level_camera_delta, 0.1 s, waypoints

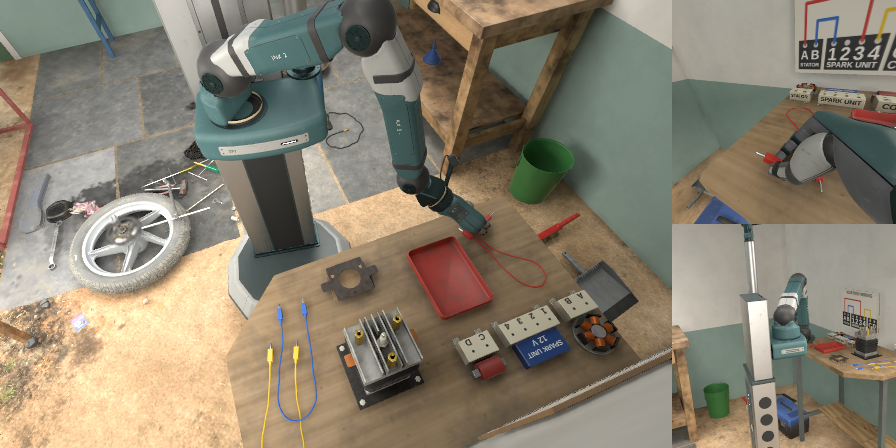R 334 793 549, 62 72 32, 46 0 -89, 0, tips 16 36 125, 16 58 126, 6 44 70. Base. Camera 1631, -4 82 57, 100 5 0

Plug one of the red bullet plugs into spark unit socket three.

R500483501500500501500t501515495i503487496m500500499 B500500500
